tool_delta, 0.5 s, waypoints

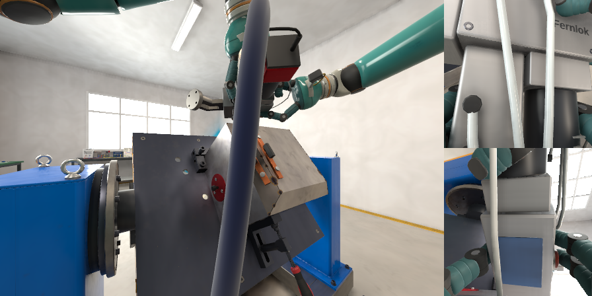R 117 -125 424, -96 23 17, -20 -97 15, 54, tips 0 -29 145, 12 39 146, -12 46 147. L 80 -116 341, 27 88 39, 96 -29 0, 71, tips 0 51 144, 12 -38 146, -12 -35 145. Base. Head 3 0. Camera 1098, 0 0 100, 100 0 0

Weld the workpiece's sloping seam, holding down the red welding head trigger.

R502495499500500500485t500527490i500476495m500482499 L497500497502500500485t500471497i500522496m500520497
